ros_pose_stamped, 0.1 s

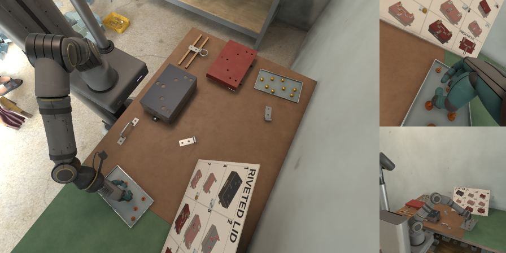R 474 -320 24, 18 22 -96, 95 -29 12, 6, tips 14 25 90, 15 51 91, 5 37 62. Base. Camera 675 -208 702, -19 29 -94, 85 52 -1
pose: {position: {x: 0.4736, y: -0.3201, z: 0.0237}, orientation: {x: -0.790, y: -0.596, z: -0.140, w: 0.031}}
gripper: {position: 0.0057}
thumb: {thumb_x: 0.0143, thumb_y: 0.0255, thumb_z: 0.0900}
index: {index_x: 0.0152, index_y: 0.0508, index_z: 0.0907}
middle: {middle_x: 0.0052, middle_y: 0.0366, middle_z: 0.0619}
base: {forward: 0.0000, left: 0.0000, turn_left: 0.000}

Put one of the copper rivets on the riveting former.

pose: {position: {x: 0.4732, y: -0.3203, z: 0.0244}, orientation: {x: -0.791, y: -0.594, z: -0.140, w: 0.031}}
gripper: {position: 0.0055}
thumb: {thumb_x: 0.0143, thumb_y: 0.0272, thumb_z: 0.0901}
index: {index_x: 0.0146, index_y: 0.0530, index_z: 0.0919}
middle: {middle_x: 0.0045, middle_y: 0.0367, middle_z: 0.0623}
base: {forward: 0.0001, left: 0.0000, turn_left: 0.000}
